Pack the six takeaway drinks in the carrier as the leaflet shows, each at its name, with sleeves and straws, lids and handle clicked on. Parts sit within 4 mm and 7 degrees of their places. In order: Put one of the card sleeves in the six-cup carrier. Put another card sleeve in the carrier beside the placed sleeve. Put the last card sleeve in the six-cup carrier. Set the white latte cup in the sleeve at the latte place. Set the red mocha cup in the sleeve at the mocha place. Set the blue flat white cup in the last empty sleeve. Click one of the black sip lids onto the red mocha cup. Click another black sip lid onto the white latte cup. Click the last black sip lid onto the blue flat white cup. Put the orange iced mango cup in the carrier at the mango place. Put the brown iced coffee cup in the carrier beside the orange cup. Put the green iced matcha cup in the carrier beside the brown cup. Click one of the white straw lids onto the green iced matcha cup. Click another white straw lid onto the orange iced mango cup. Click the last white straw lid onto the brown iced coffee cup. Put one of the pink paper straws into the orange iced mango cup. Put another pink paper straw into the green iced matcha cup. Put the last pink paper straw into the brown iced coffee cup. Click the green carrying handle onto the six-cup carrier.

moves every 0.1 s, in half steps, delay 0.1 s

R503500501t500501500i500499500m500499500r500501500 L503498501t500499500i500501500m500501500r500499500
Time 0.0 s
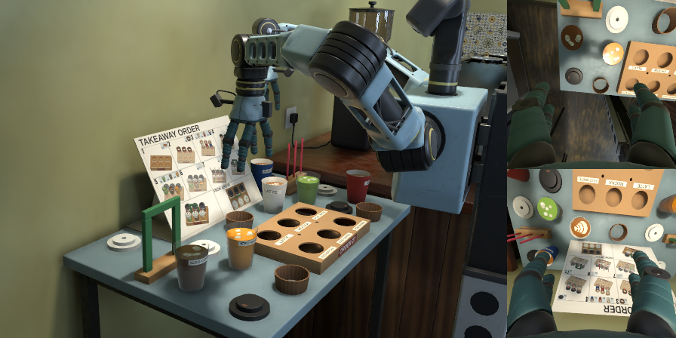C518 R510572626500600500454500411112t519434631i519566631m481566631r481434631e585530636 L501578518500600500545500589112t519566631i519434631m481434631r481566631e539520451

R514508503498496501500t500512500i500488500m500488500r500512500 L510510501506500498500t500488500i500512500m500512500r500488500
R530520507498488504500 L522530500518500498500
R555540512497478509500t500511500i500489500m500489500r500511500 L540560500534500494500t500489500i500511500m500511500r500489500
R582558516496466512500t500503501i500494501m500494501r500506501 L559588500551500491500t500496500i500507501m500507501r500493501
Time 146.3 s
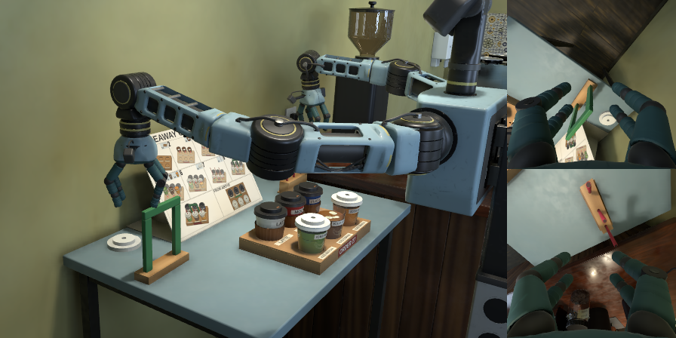C518 R555597688515598508450500587056t518464631i519536631m481536631r481464631e616549650 L445597503500600500400500495056t519536631i519464631m481464631r481536631e514559472

hold
B500500499
B503503491
B509509475
B515516457
B520521442
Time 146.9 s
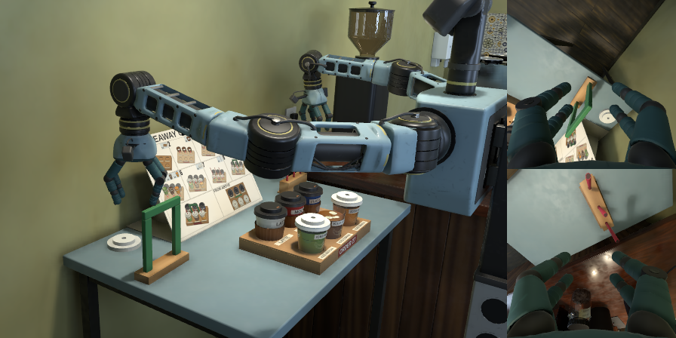C518 R559597689515598508453500588056t518464631i519536631m481536631r481464631e618549650 L444597507500600500400500498056t519536631i519464631m481464631r481536631e510559474

B524524434
B525525430
B524524432
B521522439
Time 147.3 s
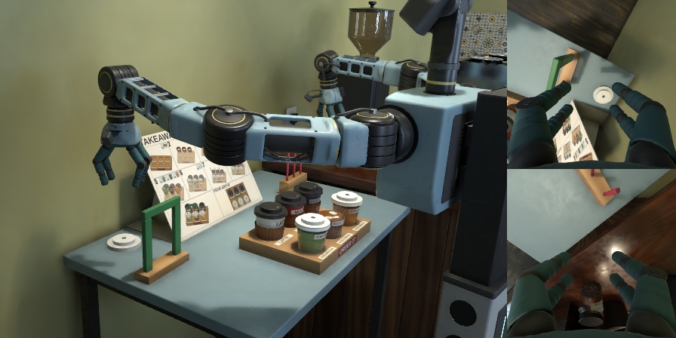C518 R574598696517598505469500595056t518464631i519536631m481536631r481464631e627550647 L429598538500600500401500516056t519536631i519464631m481464631r481536631e490559494

B517517452
B511511469
hold
R507498497
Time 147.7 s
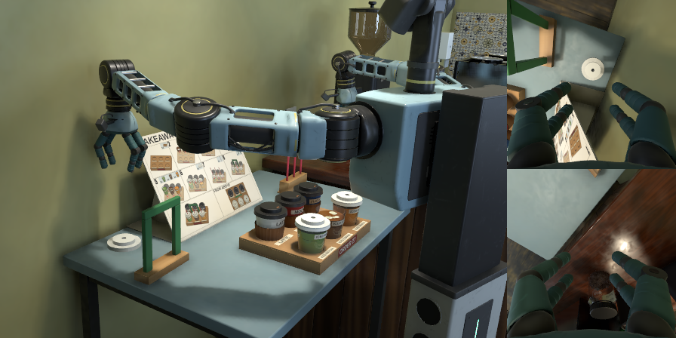C518 R589597700517598503483500599056t518464631i519536631m481536631r481464631e634549644 L422598564500600500405500530056t519536631i519464631m481464631r481536631e476559511

hold
hold
hold
hold
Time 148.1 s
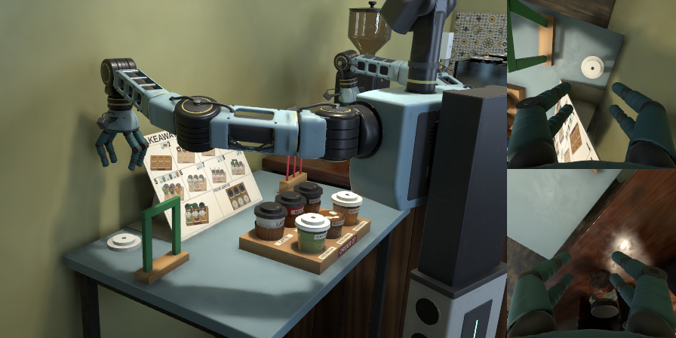C518 R590597700517598503483500599056t518464631i519536631m481536631r481464631e634549644 L423597564500600500405500530056t519536631i519464631m481464631r481536631e476559512

hold
hold
L504502498
L504524498
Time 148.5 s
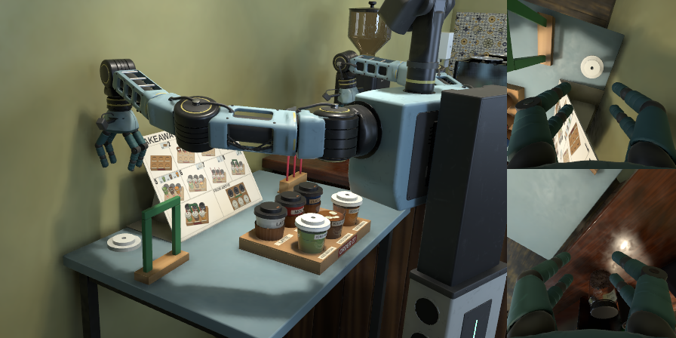C518 R589597700517598503483500599056t518464631i519536631m481536631r481464631e634549644 L422597565500600500405500530056t519536631i519464631m481464631r481536631e476559512

L502552497
L502590497
L500614496
L502610497
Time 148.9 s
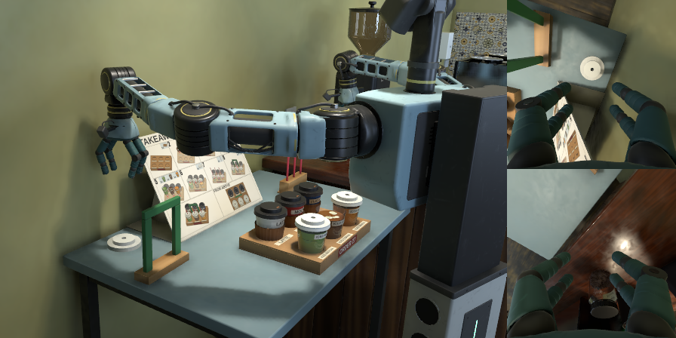C518 R590597700517598503483500599056t518464631i519536631m481536631r481464631e634549644 L422604565500600500405500530056t519536631i519464631m481464631r481536631e476562511

L502590497
L502554497
hold
L502508497
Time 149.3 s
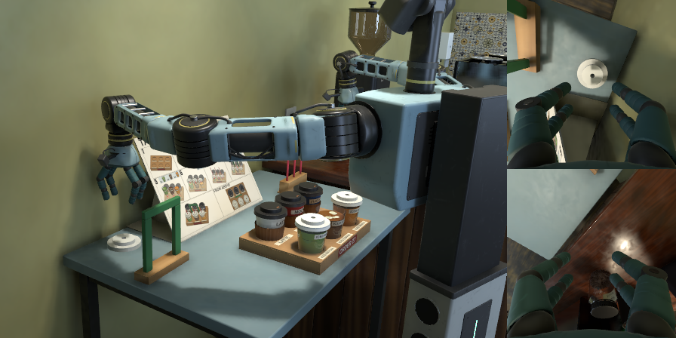C518 R589597700517598503483500599056t518464631i519536631m481536631r481464631e634549644 L422620564500600500405500530056t519536631i519464631m481464631r481536631e476568509

hold
hold
hold
L503520499
L503546499
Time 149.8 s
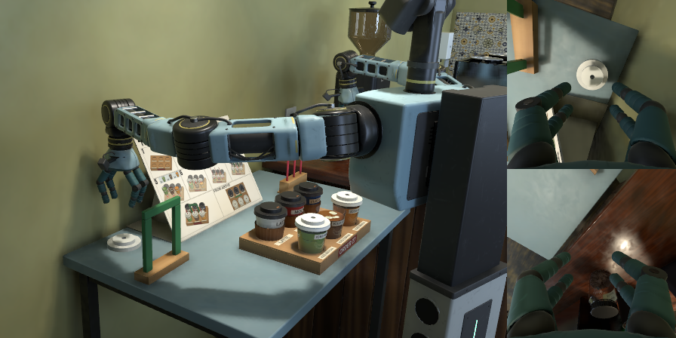C518 R590597700517598503483500599056t518464631i519536631m481536631r481464631e634549644 L422621564500600500405500530056t519536631i519464631m481464631r481536631e476568509

L502582501
L500606500500502500500
L500612500
L501602498
